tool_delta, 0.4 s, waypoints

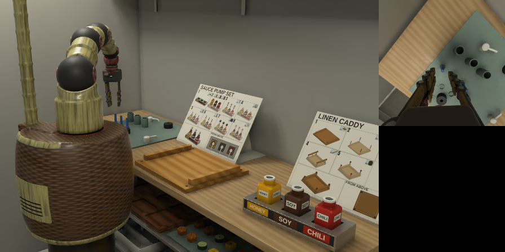R -405 532 2310, 1 100 5, 99 -1 -13, 36. Base. Camera 664, 0 28 96, 100 0 0

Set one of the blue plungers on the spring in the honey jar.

R499501518500502500500 B500500500
